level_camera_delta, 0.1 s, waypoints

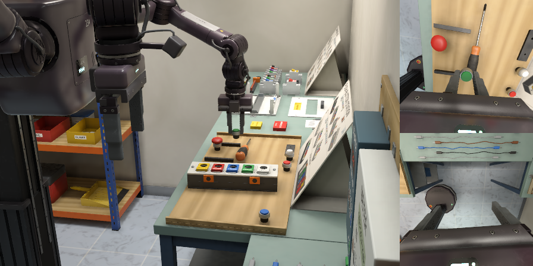R -125 283 743, 0 100 0, -15 0 -99, 110. L 98 603 1611, 0 100 0, 98 0 -18, 28. Base. Camera 711, -1 35 94, 100 4 0

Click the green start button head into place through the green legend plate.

R500500500500500500500 L507495441500500500473 B500500499
